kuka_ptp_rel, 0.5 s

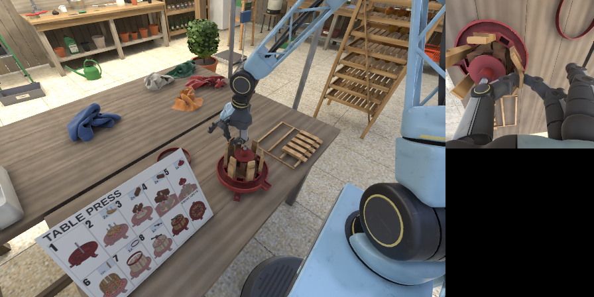R joints 49 29 40 126 -38 28 23, 591 -138 186, 14 -1 -99, 99 -6 14, 2, tips 0 -12 175, 30 98 175, 0 13 178, -30 94 176. Torso joints 554. Camera 219 372 744, 46 -55 -70, -76 -65 2

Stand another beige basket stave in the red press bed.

PTP_REL {A1 -1.23, A2 2.46, A3 -1.01, A4 -1.33, A5 -0.46, A6 1.66, A7 -0.61}
GRIP(0.0)
